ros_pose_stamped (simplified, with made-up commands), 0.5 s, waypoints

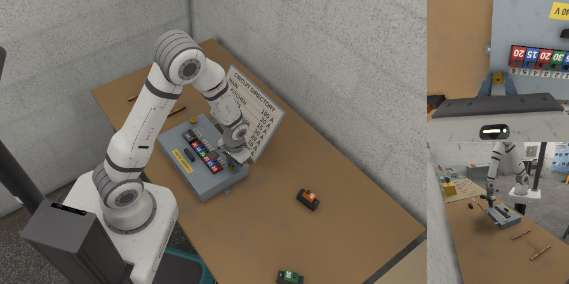R 347 -257 935, 0 0 -100, 48 88 0, 25. Base. Camera -367 -421 2019, 58 19 -79, 29 -96 -2
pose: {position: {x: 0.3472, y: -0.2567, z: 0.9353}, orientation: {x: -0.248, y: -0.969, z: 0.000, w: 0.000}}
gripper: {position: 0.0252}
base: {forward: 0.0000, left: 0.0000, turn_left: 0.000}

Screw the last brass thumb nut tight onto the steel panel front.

pose: {position: {x: 0.3486, y: -0.2570, z: 0.9332}, orientation: {x: -0.088, y: -0.996, z: 0.000, w: 0.000}}
gripper: {position: 0.0402}
